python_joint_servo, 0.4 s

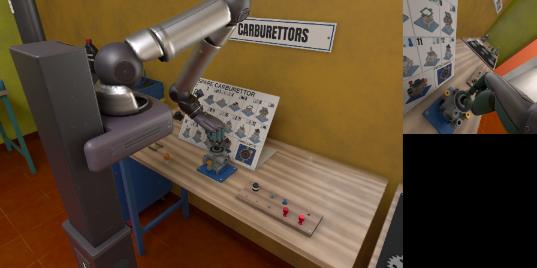R joints 21 70 36 124 72 -79 -3, 387 -53 123, 4 -12 -99, 25 -96 13, 0, tips 15 37 124, 16 56 126, 6 43 71, -10 41 63, -22 40 57. Torso joints 913. Base. Camera -316 -592 657, 66 58 -48, 65 -76 -2
arm.servo_j([0.373, 1.213, 0.634, 2.164, 1.260, -1.380, -0.048])
arm.gripper.move(0.000)
arm.move_thumb(0.015, 0.037, 0.124)
arm.move_index(0.016, 0.056, 0.126)
arm.move_middle(0.006, 0.043, 0.071)
arm.move_ring(-0.010, 0.041, 0.063)
arm.move_little(-0.022, 0.040, 0.057)
torso.move(0.913)
base.move(0.000, 0.000, 0.000)

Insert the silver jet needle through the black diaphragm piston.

arm.gripper.move(0.005)
arm.move_thumb(0.015, 0.032, 0.124)
arm.move_index(0.015, 0.062, 0.126)
arm.move_ring(-0.010, 0.041, 0.064)
arm.move_little(-0.021, 0.040, 0.057)
